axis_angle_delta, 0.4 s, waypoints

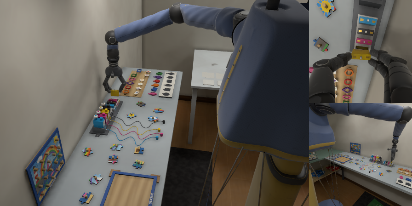R 797 -578 908, 2 0 -100, 99 11 2, 47, tips 0 -35 176, 15 35 178, -15 34 178. Base. Camera 265 1012 1842, 14 -84 -53, -99 -17 1

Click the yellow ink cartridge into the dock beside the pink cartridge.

position: 0.6 0.5 -1.7; rotation: -0.01 0.00 -1.00 4.8; gripper: 3.3; thumb: 0.0 1.8 -0.5; index: 0.0 -1.5 -0.4; middle: 0.0 -1.3 -0.3
